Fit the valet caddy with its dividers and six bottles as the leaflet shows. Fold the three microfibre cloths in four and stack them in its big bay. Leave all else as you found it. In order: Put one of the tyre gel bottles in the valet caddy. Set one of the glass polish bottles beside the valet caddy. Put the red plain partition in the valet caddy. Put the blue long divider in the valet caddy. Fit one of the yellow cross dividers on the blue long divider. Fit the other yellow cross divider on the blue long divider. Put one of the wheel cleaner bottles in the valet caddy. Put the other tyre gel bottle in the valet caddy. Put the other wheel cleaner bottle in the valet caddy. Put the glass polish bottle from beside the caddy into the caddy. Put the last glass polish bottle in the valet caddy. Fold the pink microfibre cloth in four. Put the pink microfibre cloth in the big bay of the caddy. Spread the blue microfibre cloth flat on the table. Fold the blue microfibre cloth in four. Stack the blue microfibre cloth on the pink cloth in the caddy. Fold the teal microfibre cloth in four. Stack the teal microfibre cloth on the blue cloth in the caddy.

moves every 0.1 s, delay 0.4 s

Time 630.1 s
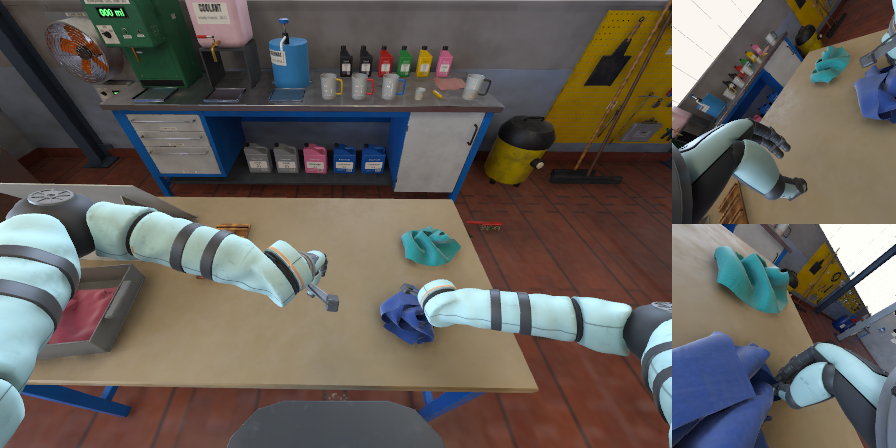C546 R565661328500600501579499562000t514537603i517547604m504543603e607587282 L486621323500600500474500403039t512487605i518435605m503435605e407561308 E500545

R501488500499499499500t505531481i499477488
R501481500499498499500
R501475500500497500500
R501473501500496500500t505531480m502493496
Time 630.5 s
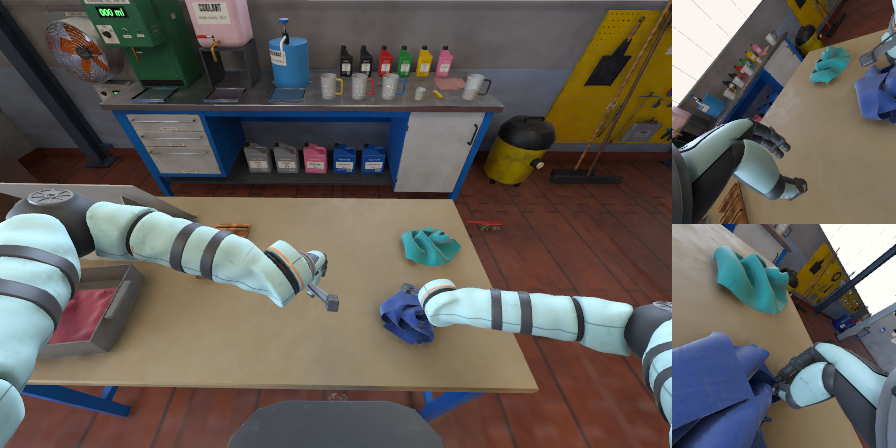C546 R565661328500600501579500562000t513537603i517547604m503542603e607587281 L486621323500600500474500403039t512487605i518435605m503435605e407561307 E500545

R500473502500495500500i498476487m502492496
R499472503500494500500
R498472503499493500500
R497473503499491500500
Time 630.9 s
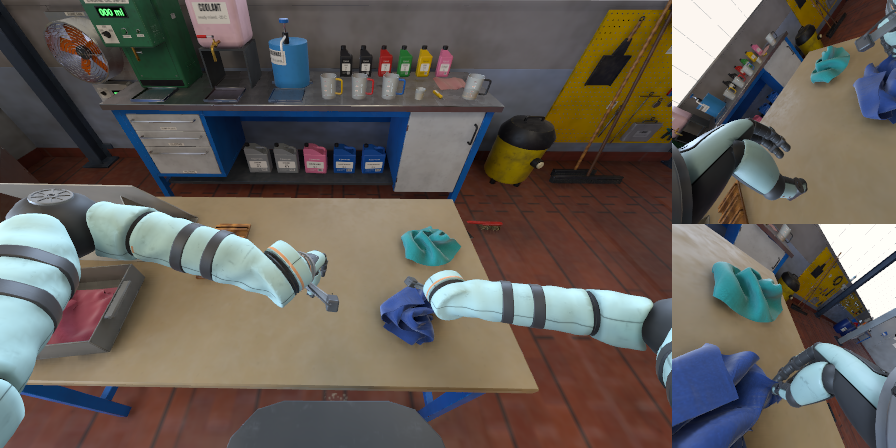C546 R566651328500600500576500565000t514538603i518547605m503542603e611581281 L486621323500600500474500403039t512487605i518435605m503435605e407561307 E500545

R496473504500490500500e505481502
R495473504500489500500
R495473505500488500500
R494473505500488500500
